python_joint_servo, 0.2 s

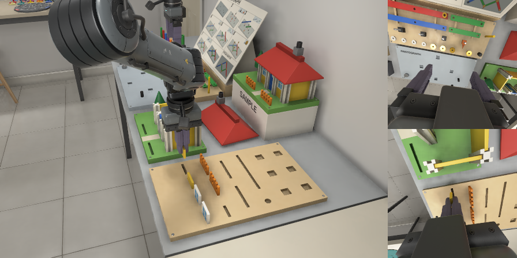R joints -12 44 -45 103 -37 -56 -1, 184 -238 70, 0 0 -100, 100 0 0, 5. L joints -22 -2 5 117 6 -94 -11, 300 280 196, 0 0 -100, 0 -100 0, 94. Torso joints 686. Base. Camera 2 -941 611, 24 80 -55, 95 -30 -1
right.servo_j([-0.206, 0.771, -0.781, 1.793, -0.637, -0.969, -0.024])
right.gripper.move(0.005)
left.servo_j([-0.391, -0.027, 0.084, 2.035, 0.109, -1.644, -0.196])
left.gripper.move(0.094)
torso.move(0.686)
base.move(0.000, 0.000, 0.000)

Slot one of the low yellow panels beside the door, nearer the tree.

right.servo_j([-0.229, 0.710, -0.719, 1.914, -0.821, -1.110, 0.118])
right.gripper.move(0.000)
